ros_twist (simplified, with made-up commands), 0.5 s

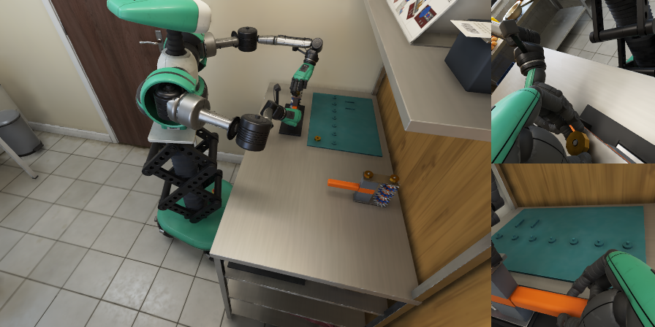R 525 66 88, 18 70 -69, 97 -25 -1, 9, tips 15 30 124, 15 63 125, 7 45 63, -10 42 56, -22 42 51. L 549 162 165, 0 -3 -100, 67 74 -2, 24, tips 16 -25 125, 24 -64 125, 5 -65 126, -10 -42 56, -22 -42 51. Base. Camera 261 -956 815, 2 70 -71, 100 -4 -1

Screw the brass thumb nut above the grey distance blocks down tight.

right_twist: {linear: {x: 0.000, y: 0.000, z: 0.000}, angular: {x: 0.00, y: 0.00, z: 0.00}}
right_gripper: {position: 0.000}
right_thumb: {thumb_x: 0.000, thumb_y: 0.000, thumb_z: 0.000}
right_index: {index_x: 0.000, index_y: 0.000, index_z: 0.000}
right_middle: {middle_x: 0.000, middle_y: 0.000, middle_z: 0.000}
right_ring: {ring_x: 0.000, ring_y: 0.000, ring_z: 0.000}
right_little: {little_x: 0.000, little_y: 0.000, little_z: 0.000}
left_twist: {linear: {x: -0.001, y: 0.000, z: -0.002}, angular: {x: 0.00, y: 0.01, z: -0.04}}
left_gripper: {position: 0.037}
left_thumb: {thumb_x: 0.000, thumb_y: 0.015, thumb_z: -0.001}
left_index: {index_x: 0.000, index_y: -0.015, index_z: 0.000}
left_middle: {middle_x: 0.000, middle_y: -0.014, middle_z: -0.002}
left_ring: {ring_x: 0.000, ring_y: 0.002, ring_z: 0.008}
left_little: {little_x: -0.001, little_y: 0.001, little_z: 0.005}
cmd_vel: {linear: {x: 0.000, y: 0.000}, angular: {z: 0.000}}
